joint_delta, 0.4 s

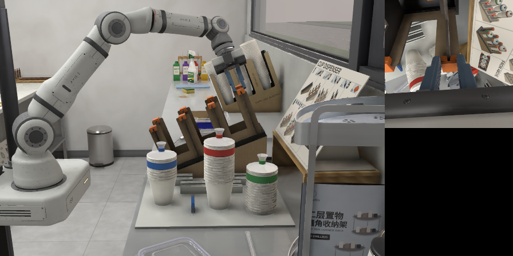R joints -29 36 62 -32 77 -53, 693 220 324, 34 -40 -85, 93 3 36, 23. Torso joints 556. Camera 602 -1214 573, -5 96 -26, 100 5 -1

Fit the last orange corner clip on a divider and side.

R500503501499496502477
